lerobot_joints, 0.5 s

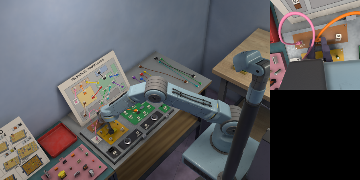R joints -39 56 -7 83 -63 22 83, 669 347 64, 61 0 -79, 0 -100 0, 15. Torso joints 573. Base. Camera -267 877 1343, 53 -46 -71, -71 -70 -7
{"j1.pos": -39.3, "j2.pos": 55.8, "j3.pos": -7.0, "j4.pos": 82.7, "j5.pos": -62.9, "j6.pos": 21.6, "j7.pos": 83.2, "grip.pos": 21, "t1.pos": 572.8, "forward.pos": 0.0, "left.pos": 0.0, "turn_left.pos": 0.0}

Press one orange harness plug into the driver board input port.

{"j1.pos": -39.9, "j2.pos": 57.1, "j3.pos": -7.9, "j4.pos": 82.3, "j5.pos": -63.0, "j6.pos": 20.7, "j7.pos": 84.5, "grip.pos": 0, "t1.pos": 572.7, "forward.pos": 0.0, "left.pos": 0.0, "turn_left.pos": 0.0}
